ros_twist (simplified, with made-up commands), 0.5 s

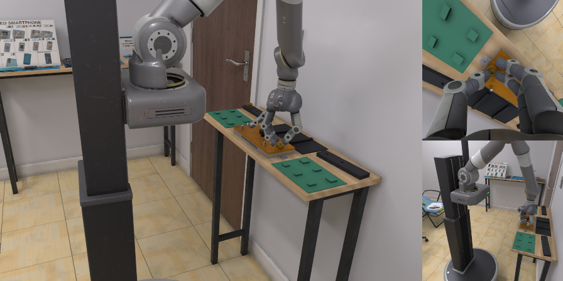R 499 119 916, 0 0 -100, -68 74 0, 9, tips 0 -17 176, 30 15 178, 0 15 178, -30 122 159. Base. Camera -132 -935 1427, 31 86 -40, 95 -32 3

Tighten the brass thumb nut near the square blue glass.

twist: {linear: {x: 0.001, y: 0.000, z: -0.018}, angular: {x: 0.01, y: 0.00, z: -1.25}}
gripper: {position: 0.010}
thumb: {thumb_x: 0.000, thumb_y: 0.000, thumb_z: 0.000}
index: {index_x: 0.000, index_y: 0.000, index_z: 0.000}
middle: {middle_x: 0.000, middle_y: 0.000, middle_z: 0.000}
ring: {ring_x: 0.000, ring_y: 0.000, ring_z: 0.000}
cmd_vel: {linear: {x: 0.000, y: 0.000}, angular: {z: 0.000}}
